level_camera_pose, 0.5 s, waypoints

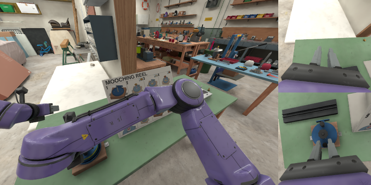R -214 380 160, -22 90 37, 86 0 51, 24. L -455 356 346, -19 64 74, 97 0 25, 24. Base. Camera 494, 0 58 81, 100 0 0
R446595290478590537586500551024 L386589337481564574597500525024 B500500500

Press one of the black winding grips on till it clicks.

R446594290499600500586501552000
